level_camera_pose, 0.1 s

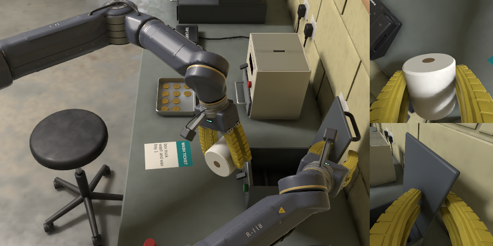R 359 766 639, 57 37 74, 81 -5 -59, 35. L 104 815 672, 24 95 -21, -72 32 62, 77. Camera 982, 0 72 70, 100 0 0
R590691410557537574581495441035 L526704418524595479428532562077

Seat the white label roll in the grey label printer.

R590691410556537574581495441034 L533703419528594483419533549060
